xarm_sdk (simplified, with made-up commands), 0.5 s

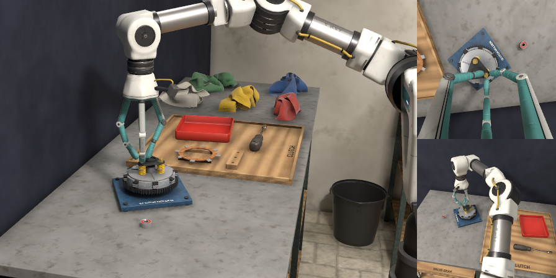R 676 29 109, 0 0 -100, 64 77 0, 16, tips 0 -14 200, 12 7 199, -12 8 199. Base. Camera 274 1241 609, 18 -92 -34, -98 -20 2
arm.set_servo_cartesian([676.4, 28.8, 109.2, -179.9, 0.1, 140.1])
arm.set_gripper_position(77)
arm.move_thumb(0.0, -14.1, 199.5)
arm.move_index(12.4, 7.5, 199.5)
arm.move_middle(-12.2, 7.5, 199.2)
base.move(0.0, 0.0, 0.0)

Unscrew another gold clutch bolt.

arm.set_servo_cartesian([675.8, 29.1, 105.7, -179.8, -0.1, 129.8])
arm.move_thumb(0.0, -14.2, 199.5)
arm.move_index(12.6, 7.4, 199.4)
arm.move_middle(-12.3, 7.6, 199.1)
